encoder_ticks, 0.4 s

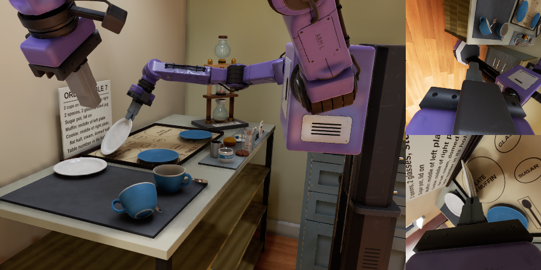R joints 71 45 118 56 -67 -81 -105, 701 -347 146, 38 35 -86, -63 -58 -52, 4. L joints 161 46 -5 66 32 -124 10, 458 481 368, -7 -53 -85, -22 -82 53, 0. Torso joints 738. Base. Camera 201 1000 464, 15 -95 -26, -99 -16 2
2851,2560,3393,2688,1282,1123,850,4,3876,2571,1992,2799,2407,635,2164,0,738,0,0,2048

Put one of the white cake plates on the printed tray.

2715,2631,3451,2748,1303,1260,725,0,3870,2571,1994,2796,2408,635,2164,0,738,0,0,2048
